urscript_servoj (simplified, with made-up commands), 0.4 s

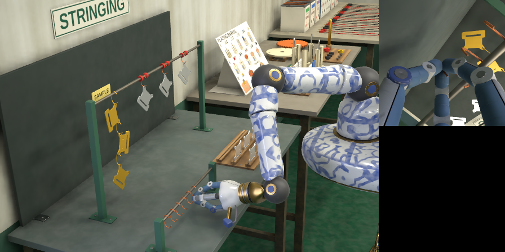R joints -40 75 38 98 52 -95 -35, 452 422 51, 95 0 -31, 31 8 95, 1, tips 0 -8 147, 8 4 148, -8 4 147. Torso joints 511. Base. Camera -136 1674 855, 40 -83 -38, -91 -42 -4
servoj([-0.6995, 1.3152, 0.6695, 1.7102, 0.9024, -1.6597, -0.6129])
rq_move(253)
set_thumb([0.000, -0.008, 0.147])
set_index([0.008, 0.004, 0.148])
set_middle([-0.008, 0.004, 0.147])
set_torso([0.511])
set_base([0.000, 0.000, 0.0000])

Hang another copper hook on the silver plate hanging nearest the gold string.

servoj([-0.6725, 1.2976, 0.6882, 1.7346, 0.8998, -1.6552, -0.5591])
rq_move(255)
set_thumb([0.000, -0.007, 0.146])
set_index([0.004, 0.002, 0.145])
set_middle([-0.005, 0.003, 0.145])
set_base([0.000, 0.000, -0.0001])
